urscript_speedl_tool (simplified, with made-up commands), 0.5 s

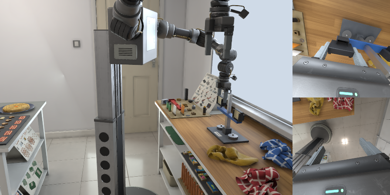R 247 72 870, 0 100 0, 26 0 -96, 110. L 491 417 1525, -1 100 5, 17 5 -98, 70. Base. Camera 629, 0 26 97, 100 0 0

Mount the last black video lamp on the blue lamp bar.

right: speedl(in_tool([0.000, 0.000, 0.000, 0.00, 0.00, 0.00]), a=5)
right: rq_move(0)
left: speedl(in_tool([0.001, 0.000, 0.032, 0.00, 0.00, 0.00]), a=5)
left: rq_move(116)
set_base([0.000, 0.000, 0.000])
